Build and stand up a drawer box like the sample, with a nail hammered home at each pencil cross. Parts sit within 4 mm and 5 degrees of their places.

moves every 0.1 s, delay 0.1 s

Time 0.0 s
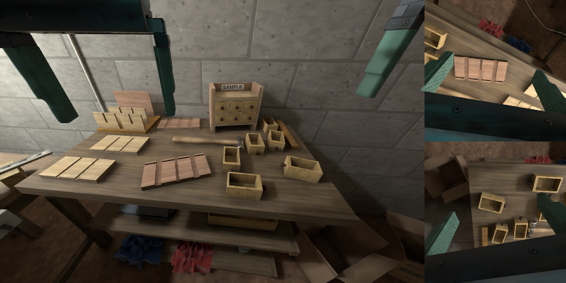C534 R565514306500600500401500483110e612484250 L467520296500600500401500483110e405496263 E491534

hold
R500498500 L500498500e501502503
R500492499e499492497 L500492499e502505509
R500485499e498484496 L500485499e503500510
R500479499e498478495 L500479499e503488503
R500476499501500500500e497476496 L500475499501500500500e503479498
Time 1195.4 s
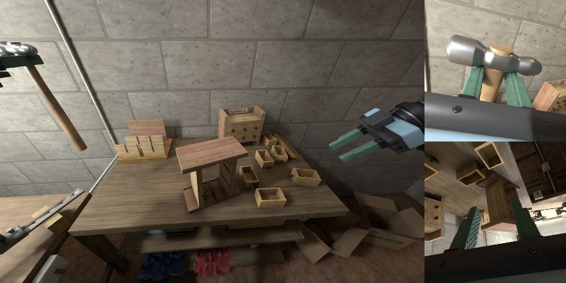C534 R581561330437577511483500401044e636557260 L384509356522500598598500478028e355546237 E496535

hold
hold
L501499499500500500500
hold
L500499500
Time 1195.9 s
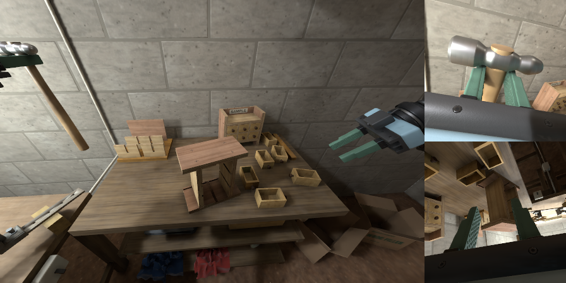C534 R581561330437577511483500401044e636557260 L384509356522500598598500478025e355547237 E496535

hold
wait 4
L501498499
hold
hold
hold
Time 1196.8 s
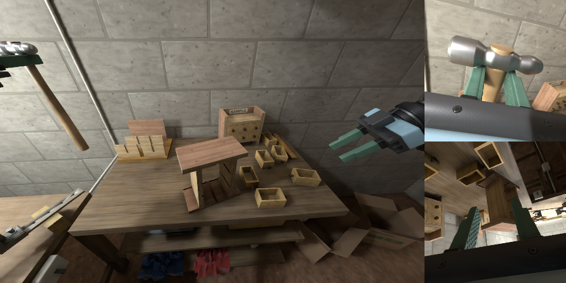C534 R581561330437577511483500401044e636557260 L384509356522500598598500478025e355546237 E496535

hold
B499498502
B498494506
L501498499 B498491509
B497488512
B496485514
B495483517
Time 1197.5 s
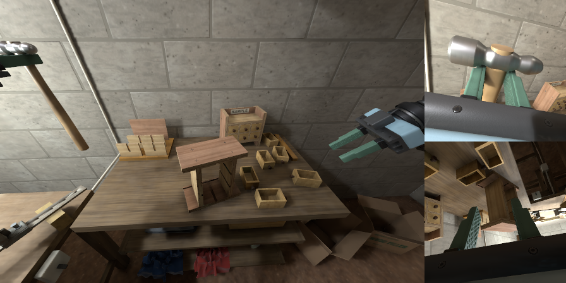C534 R581561330437577511483500401044e636557260 L384509356522500598598500478025e356546236 E496535

B495480520
B494477523
B493474525
B493473527
B493471529
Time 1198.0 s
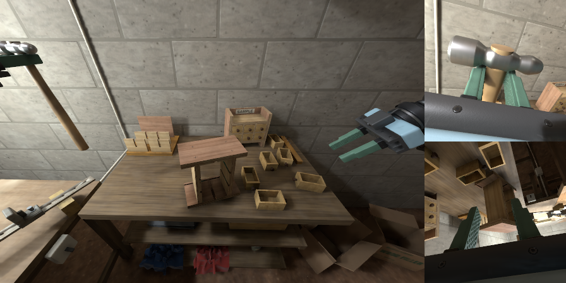C534 R581561330437577511483500401044e636557261 L384509356522500598598500478025e356546235 E496535

B492468531
B491466533
B491465535
B491464537
B491462537
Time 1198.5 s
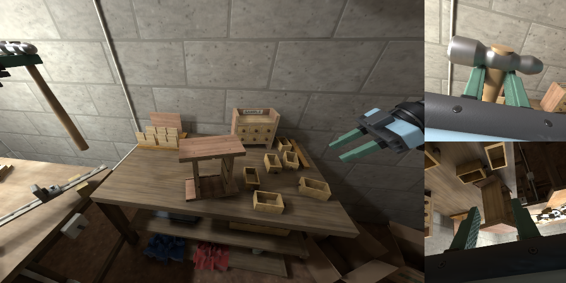C534 R581561330437577511483500401044e637557261 L384509356522500598598500478025e356546235 E496535

B490461538
B490460539
B490460539
B490460540
B491460540
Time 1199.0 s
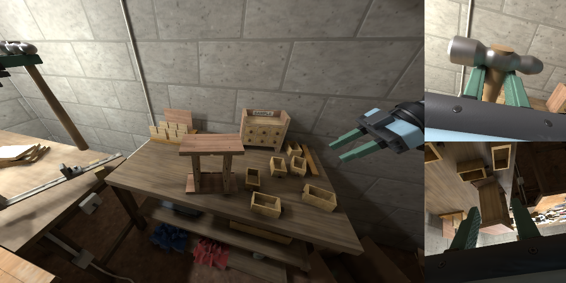C534 R581561330437577511483500401044e637557261 L384509356522500598598500478025e356546235 E496535

B491460540
B490461539
B490462538
B491462537
L500499500 B491463536
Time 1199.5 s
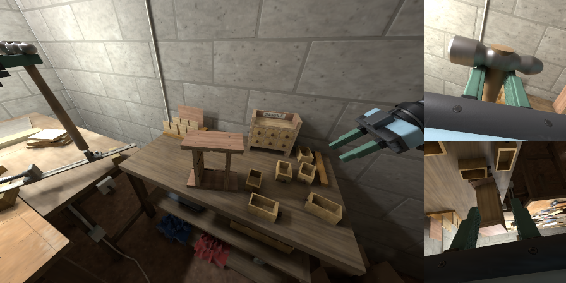C534 R581561330437577511483500401044e637557261 L384509356522500598598500478025e356547235 E496535

B491465534
B491467533
B492469531
B493471529
B493473527
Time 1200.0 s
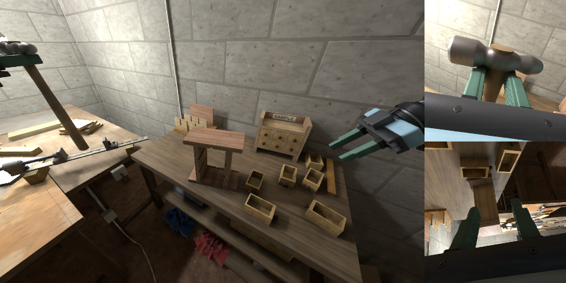C534 R581561330437577511483500401044e636557261 L384509356522500598598500478025e356546236 E496535

B493475525
B494477522
B495480520
B496483517
B496486514
